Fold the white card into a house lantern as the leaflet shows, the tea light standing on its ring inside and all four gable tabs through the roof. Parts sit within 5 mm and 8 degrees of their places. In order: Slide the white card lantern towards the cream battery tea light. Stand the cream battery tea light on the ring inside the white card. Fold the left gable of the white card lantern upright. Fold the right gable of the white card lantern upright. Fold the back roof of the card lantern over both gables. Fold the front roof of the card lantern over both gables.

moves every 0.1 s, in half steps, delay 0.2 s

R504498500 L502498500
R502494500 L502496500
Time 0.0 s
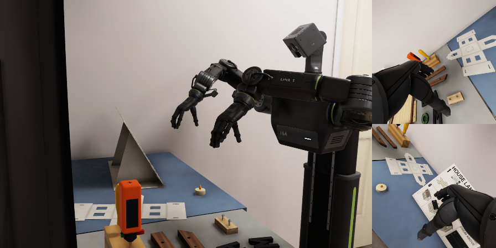C510 R499564624500600500416500446081t513490603i518589604m503590605r489590602l476588586e547511706 L527558521500600500584500554081t513510603i518411604m503410605r489410602l476412586e611520493

R502484500e498486498 L504486500e500488500
R502470500e498470498 L504470500e500472500
R504454500e498456498 L504452498e500456500
R504438500e500446498 L504438498e500446502
R504438500e500446498 L502438498e498446502
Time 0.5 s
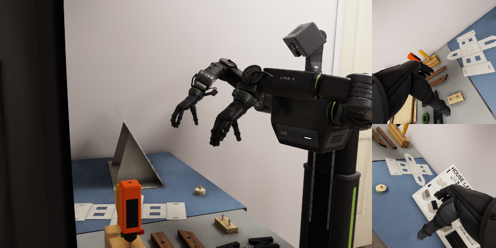C510 R499562624500600500416500446081t513490603i518589604m503590605r489590602l476588586e547509706 L527556521500600500584500554081t513510603i518411604m503410605r489410602l476412586e611518493

R504440500e500446498 L502442500e498448502
R504444500e498448498 L502446500e498450500
R502444500e498446500 L502444500e498448500
R502444500e498444500 L504444500e500446500
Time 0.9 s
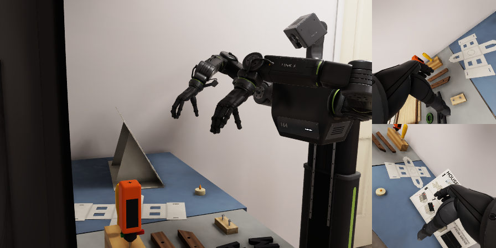C510 R499553624500600500416500446081t513490603i518589604m503590605r489590602l476588586e548501706 L527547521500600500584500554081t513510603i518411604m503410605r489410602l476412586e611510493

R502444500e498444498 L504444500e500446500
R504448500e498446498 L504448500e500448500
R504446500e498448498 L504446500e498448500
R504448500e496448500 L502448500e498450500
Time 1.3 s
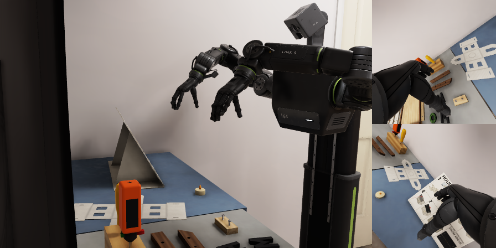C510 R499544624500600500416500446081t513490603i518589604m503590605r489590602l476588586e548492706 L527538521500600500584500554081t513510603i518411604m503410605r489410602l476412586e611501493

R504444500e496446500 L502444500e498446500
R504444500e496442498 L502444500e498444500
R504448500e496444498 L504450498e500444498
R504460500e496452498 L504462498e500456498
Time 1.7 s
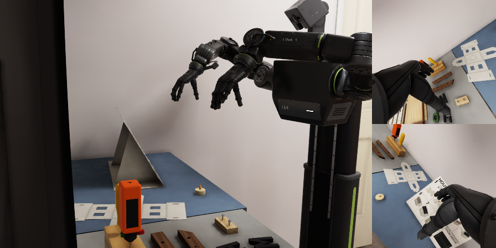C510 R499537624500600500416500446081t513490603i518589604m503590605r489590602l476588586e548483706 L527530521500600500584500554081t513510603i518411604m503410605r489410602l476412586e611493493

L504478498
hold
R502496500
hold
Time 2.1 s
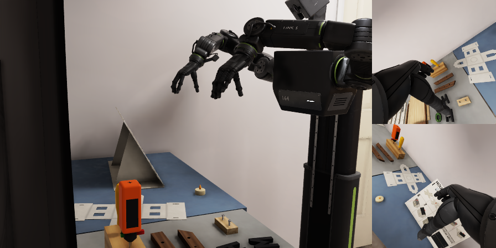C510 R499529624500600500416500446081t513490603i518589604m503590605r489590602l476588586e547476706 L527523521500600500584500554081t513510603i518411604m503410605r489410602l476412586e611485493

hold
hold
B501501499
B505505490
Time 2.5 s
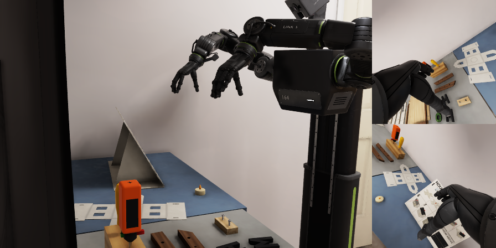C510 R499528624500600500416500446081t513490603i518589604m503590605r489590602l476588586e547475706 L527522521500600500584500554081t513510603i518411604m503410605r489410602l476412586e611485493

B514514475
B524524458
B532532444
B537536436
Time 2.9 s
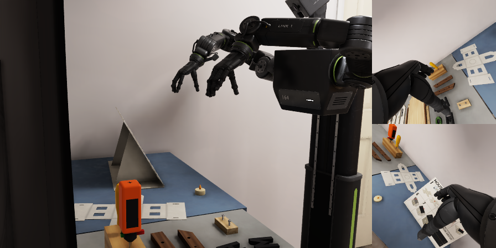C510 R499528627500600499413500450081t513490603i518589604m503590605r489590602l476588586e550475705 L522522522500600499586500550081t513510603i518411604m503410605r489410602l476412586e607485490

B538537433
B536534437
B531529446
L506494511 B523522460
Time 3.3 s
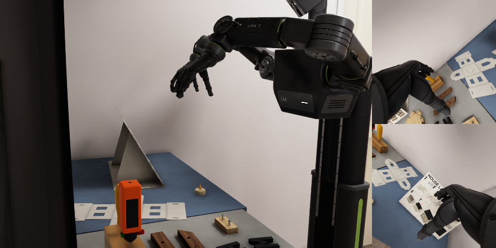C510 R497528627500600500406500467081t513490603i518589604m503590605r489590602l476588586e562475698 L500523520500600500594499533081t513510603i518411604m503410605r489410602l476412586e580485476

B512513477
hold
hold
hold
